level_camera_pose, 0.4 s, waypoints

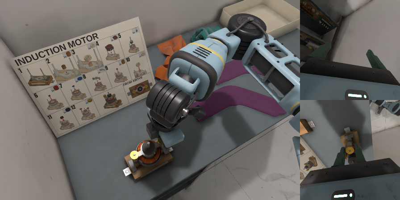R 37 557 221, 0 100 -1, 42 -1 -91, 29. L 197 856 -293, -60 76 25, -33 6 -94, 110. Base. Camera 1507, 0 84 54, 100 0 0
R509639305500600499542499409029 L549714177440576525467506406110 B500500500

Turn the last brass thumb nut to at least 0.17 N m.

R509639305500600499562500421029
